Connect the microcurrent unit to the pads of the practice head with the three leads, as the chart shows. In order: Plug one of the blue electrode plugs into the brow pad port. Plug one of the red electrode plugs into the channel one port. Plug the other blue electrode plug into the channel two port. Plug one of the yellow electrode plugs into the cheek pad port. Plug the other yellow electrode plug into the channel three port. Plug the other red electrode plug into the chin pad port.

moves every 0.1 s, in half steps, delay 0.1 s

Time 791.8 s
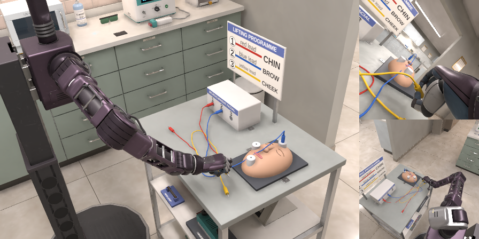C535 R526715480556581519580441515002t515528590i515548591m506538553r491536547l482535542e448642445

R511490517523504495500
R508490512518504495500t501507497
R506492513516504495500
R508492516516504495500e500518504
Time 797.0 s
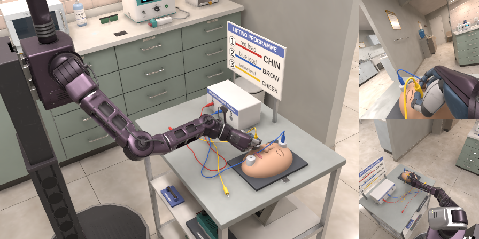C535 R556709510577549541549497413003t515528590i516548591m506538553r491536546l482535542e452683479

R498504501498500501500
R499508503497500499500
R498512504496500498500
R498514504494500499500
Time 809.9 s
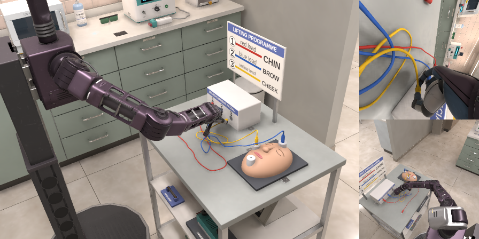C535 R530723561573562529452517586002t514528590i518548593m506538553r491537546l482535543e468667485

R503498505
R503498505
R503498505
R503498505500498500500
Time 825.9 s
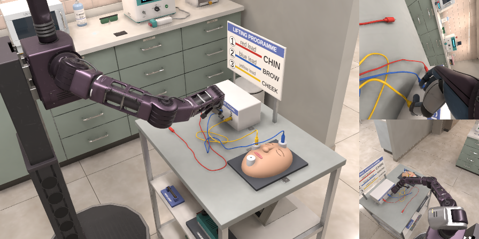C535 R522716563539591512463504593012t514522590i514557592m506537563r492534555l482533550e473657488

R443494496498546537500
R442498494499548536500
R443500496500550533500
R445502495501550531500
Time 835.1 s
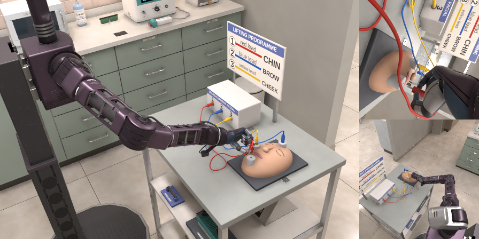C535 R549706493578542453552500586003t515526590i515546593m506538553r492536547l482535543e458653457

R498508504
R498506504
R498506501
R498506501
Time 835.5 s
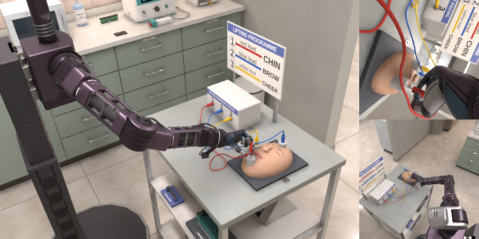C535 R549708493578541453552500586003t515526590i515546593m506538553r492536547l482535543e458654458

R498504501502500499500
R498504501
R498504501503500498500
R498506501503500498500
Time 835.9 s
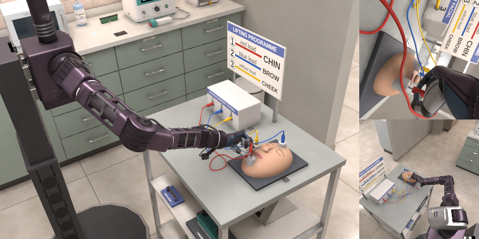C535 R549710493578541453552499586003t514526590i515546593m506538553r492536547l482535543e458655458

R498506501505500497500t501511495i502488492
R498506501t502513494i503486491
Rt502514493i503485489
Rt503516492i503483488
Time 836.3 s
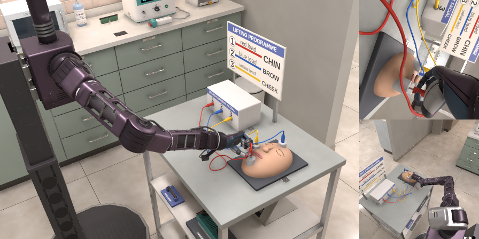C535 R549710493579541454552496586003t513527590i516546593m506538553r492536547l482535543e457656459

Rt503517491i504482487
Rt504519490i505481486
R498504501
R497506499502500499500
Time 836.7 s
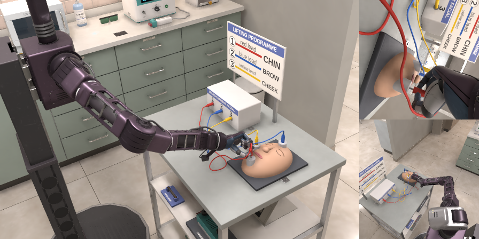C535 R549710493579541454552496586002t513527590i516546592m506538553r492536547l482535543e457656459

R497510499503500498500
R497512499503500498500
R497514499503500498500
R497512499503500498500
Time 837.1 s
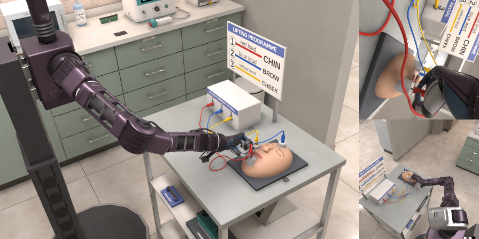C535 R549711493580540455552493585002t513527590i515546593m506538553r492536547l482535543e457657459

R497514499504498500500
R497518499
R499520498502500499500
R499520498503500498500
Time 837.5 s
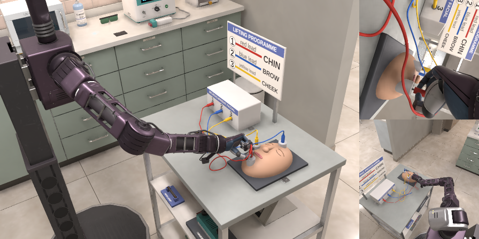C535 R549712493581540457551490585002t512527590i515546593m506538553r492536547l482535543e457658459

R497522499
R497522499504500500500
R497520499
R497522499503500498500
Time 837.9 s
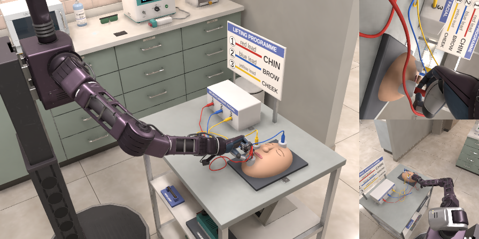C535 R549713493581540458551486585002t511527590i515546593m506538553r492536547l482535543e456660459

R497524499
hold
hold
hold
R497510499
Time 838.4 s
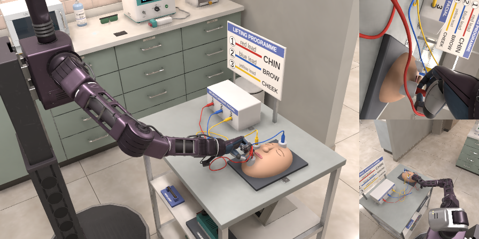C535 R549714493582539458551484584001t509528589i515546593m506538553r492536547l482535543e456661460

R496502500t507517491
R497500499t506513494i503486490m500500502r500499501l500500501
Rt505504498i501499496m500500505r500499503l500499503
R496502500500500500500t504497501i499508499m500499509r500498507l501497505
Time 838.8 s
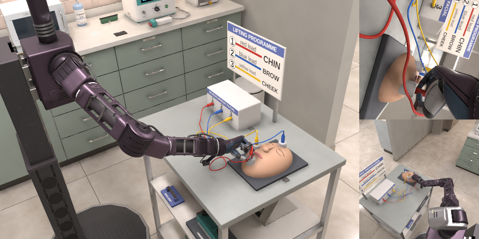C535 R549713493581540458551485585002t511528589i516547592m506537555r492535548l482535544e456660459

Rt504496501i499509499l501498505
Rt503495502i499507500l500499504
R498498501t502497501i499503500m499500502r500500502
Rr500500502l500500501
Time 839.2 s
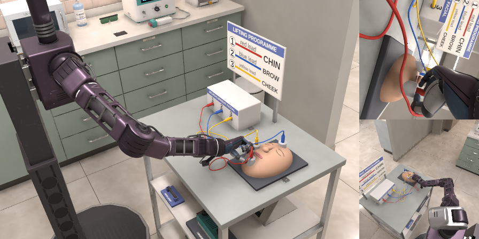C535 R549714493581540458551485585010t514524590i515556592m506536562r492534554l482532549e456661459

Rt502495500i500502500
R495500503t501495500m500500501
R492500505
R492500505t501497501
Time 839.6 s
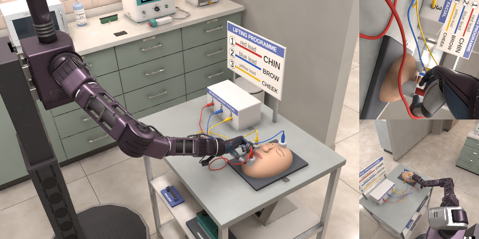C535 R548714493581540458551485585014t514520590i514558592m505536562r492534556l482532550e456660459

hold
Rt500501500
Rt499502500
hold
R497498502
R487496509t500502500
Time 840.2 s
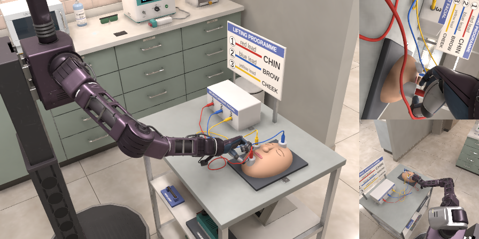C535 R547714493581540458551485585015t514520591i514558592m505536563r492534556l482532550e455660459

R474490514
R453476523
R437462528
R423446532
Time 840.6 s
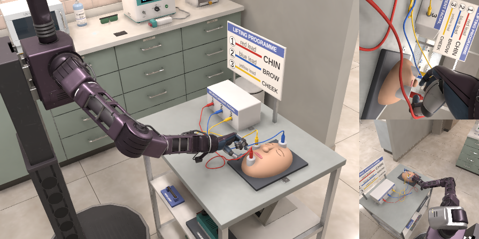C535 R541711496581540458551485585013t514521591i514558592m505536563r492534556l482532550e454658456

R421436532
R426432529
R435436525
R451452520
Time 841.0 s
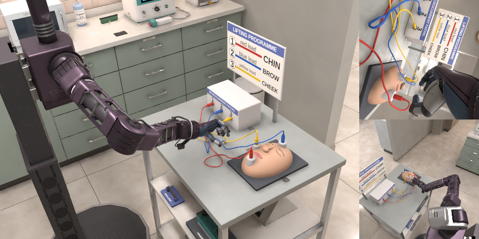C535 R526699502581540458551485585013t514521591i514558592m505536563r492534556l482532550e451650450

R468468513
R484484508
hold
hold
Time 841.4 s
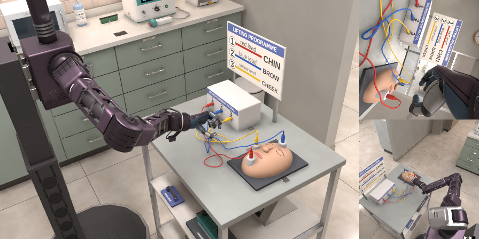C535 R520693504581540458551485585013t514521591i514558592m505536563r492534556l482532550e450646448

hold
hold
hold
hold
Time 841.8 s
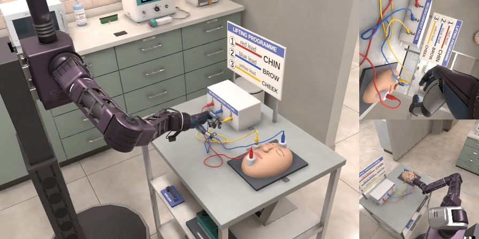C535 R520693504581540458551485585013t514521591i514558592m505536563r492534556l482532550e450646448

hold
hold
hold
hold
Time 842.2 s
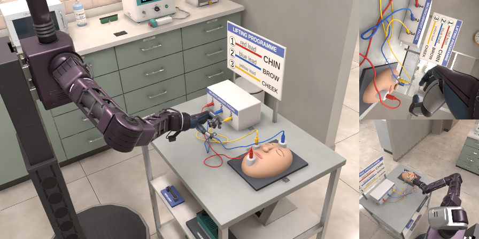C535 R520693504581540458551485585013t514521591i514558592m505536563r492534556l482532550e450646448

done
